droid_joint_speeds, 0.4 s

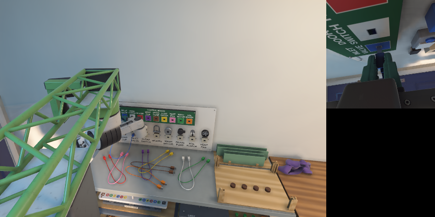R joints -44 55 93 112 36 -100 10, 926 16 255, 82 57 0, 0 0 -100, 15. Torso joints 537. Base. Camera -386 -212 930, 91 -4 -42, -4 -100 0

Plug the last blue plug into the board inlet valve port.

[0.01, -0.03, 0.00, 0.03, 0.06, -0.11, 0.02, 1.00, 0.000, 0.002, 0.000, -0.002]
